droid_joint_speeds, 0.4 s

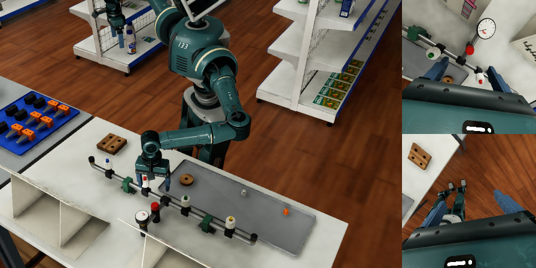R joints -12 113 37 128 -58 94 -131, 300 -296 1226, -1 0 -100, 0 -100 0, 110. L joints 65 78 -68 95 -96 87 -110, 423 466 1030, 1 0 -100, 81 -59 0, 90. Torso joints 505. Base. Camera 721 1441 2127, -34 -68 -65, -90 44 1

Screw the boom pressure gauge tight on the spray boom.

[0.00, 0.00, 0.00, 0.00, 0.00, 0.00, 0.00, 0.00, -0.03, 0.39, 0.07, 0.76, 0.14, 0.03, 0.40, 0.18, 0.000, 0.000, 0.000, 0.000]
